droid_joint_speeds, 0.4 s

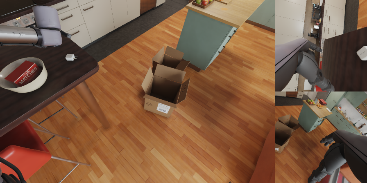R joints 83 30 65 -157 114 167, 620 -401 335, 0 0 -100, 100 0 0, 96, tips 15 -12 123, 26 105 124, 5 106 125, -16 106 122, -40 102 103. L joints -32 123 93 55 -64 65, 492 710 163, -32 56 -76, -78 -61 -12, 71, tips 15 12 123, 26 -105 125, 5 -43 74, -11 -40 66, -27 -37 60. Torso joints 661. Base. Camera 221 34 551, 47 26 -84, 49 -87 0

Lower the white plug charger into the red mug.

[0.02, 0.00, -0.02, -0.01, -0.01, -0.01, 0.00, 0.000, 0.000, 0.000, 0.000, 0.000, 0.000, 0.000, 0.000, 0.000, 0.000, 0.000, 0.000, 0.000, 0.000, 0.000, -0.01, 0.02, 0.00, 0.01, 0.01, 0.01, 0.26, 0.000, 0.000, 0.000, 0.000, 0.000, 0.000, 0.000, 0.000, 0.000, 0.000, 0.000, 0.000, 0.000, 0.000, 0.000, 0.000, 0.036, -0.030, -0.092]
